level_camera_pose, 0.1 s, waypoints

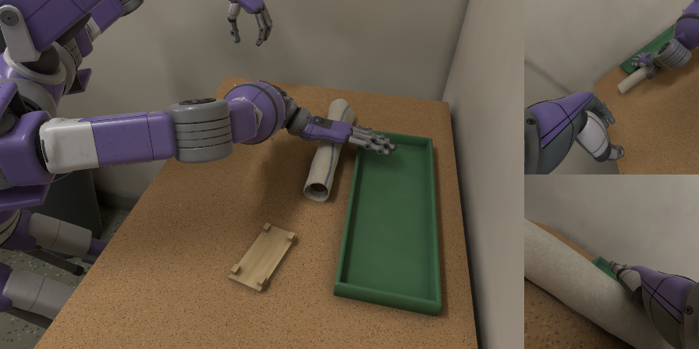R 192 615 814, 43 90 -12, 86 -44 -25, 30, tips 55 103 75, 27 143 97, 5 154 102, -18 145 97. L -37 452 1121, 0 100 0, -96 0 28, 42, tips 15 -18 125, 21 -75 125, 4 -75 125, -13 -76 121. Camera 604, 0 62 78, 100 0 0
R548654453543590488586456475030t500500500i500500500m500500500r500500500 L491613530500600500404500528042t500500500i500500500m500500500r500500500

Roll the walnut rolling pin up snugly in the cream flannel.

R552649453542590488586456476030t501500501i500500499 L491613530500600500404500527043m501500499
